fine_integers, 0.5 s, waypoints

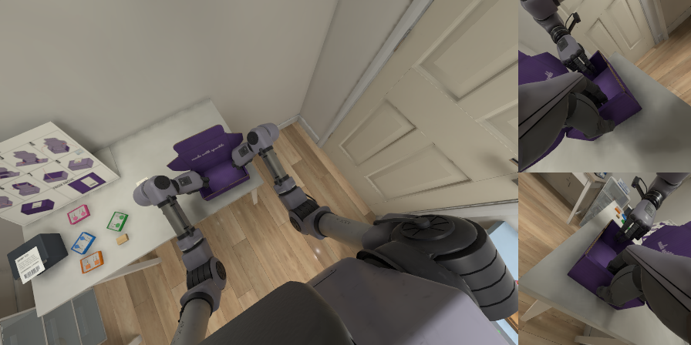R 487 -108 838, 11 7 -99, 2 100 7, 3, tips 15 39 123, 21 57 125, 5 57 125, -12 43 56, -28 40 51. L 486 100 848, 10 -7 -99, 2 100 -6, 25, tips 15 -28 124, 22 -68 126, 5 -67 125, -11 -40 66, -27 -37 60. Base. Camera 205 -27 1583, 27 -16 -95, -52 -86 0
48694,-10782,83793,411,30273,1072,324,1540,3874,12309,2130,5680,12505,500,5717,12498,-1181,4328,5566,-2774,4014,5085,48554,9983,84785,287,30391,-995,2451,1462,-2784,12443,2230,-6765,12583,500,-6706,12542,-1128,-3985,6613,-2699,-3739,5966,0,0,0

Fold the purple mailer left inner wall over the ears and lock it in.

48479,-10737,83290,430,30333,1095,0,2131,6953,10721,2035,3947,11740,500,4599,11976,-1179,4321,5566,-2732,3933,5079,48423,10131,84098,297,30414,-694,1952,1462,-3183,12442,2231,-6582,12497,500,-6548,12534,-1139,-3980,6586,-2714,-3711,5909,10,-33,3
